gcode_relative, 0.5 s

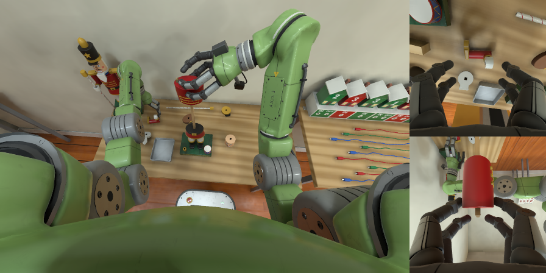R 412 79 483, 0 87 -50, -100 -1 -1, 51, tips 19 -32 147, 18 34 147, -18 21 145, -18 -21 145. L 537 346 94, -17 -4 -98, 24 -97 0, 88, tips 18 52 147, 18 -52 147, -18 -51 147, -18 51 147. Base. Camera 95 6 799, 43 3 -90, 8 -100 0

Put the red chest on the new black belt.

T1 G91 G1 X-0.2 Y-0.2 Z-22.0 A0.0 B0.0 C1.2 S35.6
T1 M100 (index) 0.0 1.2 0.1
T1 M100 (middle) 0.0 1.1 0.0
T2 G91 G1 X0.0 Y0.0 Z0.0 A0.0 B0.0 C0.0 S88.5
